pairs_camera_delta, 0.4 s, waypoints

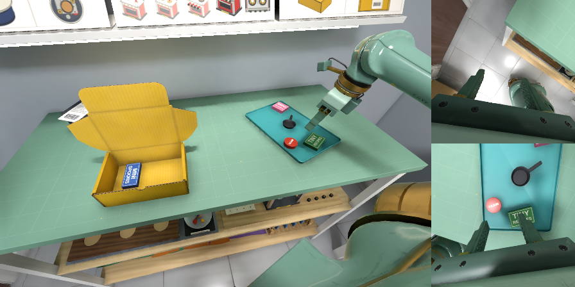R 303 -66 519, -16 56 81, 73 -48 48, 57. L -521 244 190, -11 56 82, 85 -37 37, 70. Base. Head -32 46. Camera 437, 0 -70 -72

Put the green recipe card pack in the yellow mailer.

R: position x=+46 y=+12 z=+33 rotation rx=-0.6 ry=-1.3 rz=-2.3 | L: position x=+0 y=+0 z=+0 rotation rx=+0.0 ry=+0.0 rz=+0.0
